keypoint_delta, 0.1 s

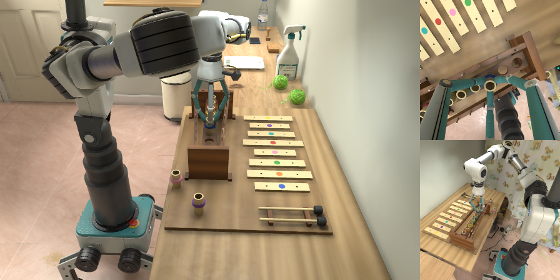R 3 551 895, -1 100 -1, -87 -2 -49, 20, tips 0 -16 199, 14 8 199, -15 9 199. Base. Camera 699, 0 57 82, 100 0 0

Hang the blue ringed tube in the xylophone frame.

R500527501487500492513500507t500512496i484491494m516490494 B500500500
